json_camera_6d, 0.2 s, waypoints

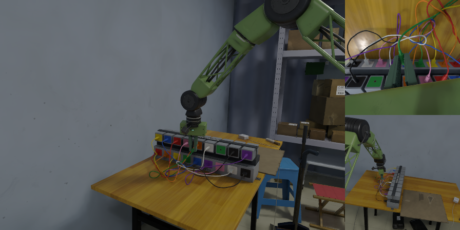R 93 166 1021, 1 96 28, -96 -7 27, 10. Base. Camera 472, 1 -98 -18
{"arm": {"position": [0.093, 0.166, 1.021], "rotation": [-0.273, 0.276, -0.922, -0.962, -0.068, 0.265], "gripper": 0.010}, "base": [0.000, 0.000, 0.000]}

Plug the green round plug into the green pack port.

{"arm": {"position": [0.136, 0.164, 1.014], "rotation": [-0.387, 0.270, -0.882, -0.922, -0.080, 0.380], "gripper": 0.000}, "base": [0.000, 0.000, -0.001]}
